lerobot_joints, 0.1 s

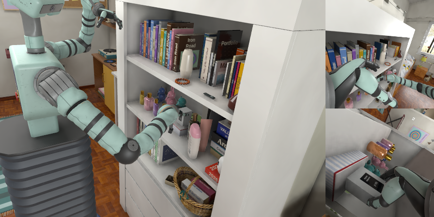R joints 30 43 -30 93 -119 25 79, 600 -192 111, 95 0 -31, 0 100 1, 46, tips 13 7 105, 17 66 105, 3 66 105. L joints 71 50 -4 118 -109 101 -135, 323 76 497, -33 -73 -60, -90 44 -4, 81, tips 13 10 103, 18 -89 104, 3 -89 105. Torso joints 410. Camera -98 -1034 658, 50 74 -44, 84 -54 6
{"right_j1.pos": 29.8, "right_j2.pos": 43.4, "right_j3.pos": -29.8, "right_j4.pos": 92.9, "right_j5.pos": -118.5, "right_j6.pos": 25.2, "right_j7.pos": 78.8, "right_grip.pos": 58, "right_thumb_x.pos": 12.6, "right_thumb_y.pos": 6.9, "right_thumb_z.pos": 104.7, "right_index_x.pos": 17.2, "right_index_y.pos": 65.7, "right_index_z.pos": 105.1, "right_middle_x.pos": 3.2, "right_middle_y.pos": 66.3, "right_middle_z.pos": 104.9, "left_j1.pos": 71.0, "left_j2.pos": 49.8, "left_j3.pos": -4.1, "left_j4.pos": 117.9, "left_j5.pos": -109.4, "left_j6.pos": 101.4, "left_j7.pos": -134.8, "left_grip.pos": 100, "left_thumb_x.pos": 12.7, "left_thumb_y.pos": 10.3, "left_thumb_z.pos": 103.3, "left_index_x.pos": 17.8, "left_index_y.pos": -89.0, "left_index_z.pos": 104.3, "left_middle_x.pos": 3.4, "left_middle_y.pos": -89.4, "left_middle_z.pos": 105.3, "t1.pos": 410.2}

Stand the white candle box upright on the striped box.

{"right_j1.pos": 29.6, "right_j2.pos": 43.3, "right_j3.pos": -30.0, "right_j4.pos": 92.5, "right_j5.pos": -117.6, "right_j6.pos": 24.6, "right_j7.pos": 78.0, "right_grip.pos": 40, "right_thumb_x.pos": 12.6, "right_thumb_y.pos": 31.0, "right_thumb_z.pos": 101.5, "right_index_x.pos": 16.9, "right_index_y.pos": 50.5, "right_index_z.pos": 102.2, "right_middle_x.pos": 3.4, "right_middle_y.pos": 58.2, "right_middle_z.pos": 103.0, "left_j1.pos": 71.0, "left_j2.pos": 49.8, "left_j3.pos": -4.1, "left_j4.pos": 117.9, "left_j5.pos": -109.4, "left_j6.pos": 101.4, "left_j7.pos": -134.8, "left_grip.pos": 100, "left_thumb_x.pos": 12.7, "left_thumb_y.pos": 10.3, "left_thumb_z.pos": 103.3, "left_index_x.pos": 17.8, "left_index_y.pos": -89.0, "left_index_z.pos": 104.3, "left_middle_x.pos": 3.4, "left_middle_y.pos": -89.4, "left_middle_z.pos": 105.3, "t1.pos": 410.3}
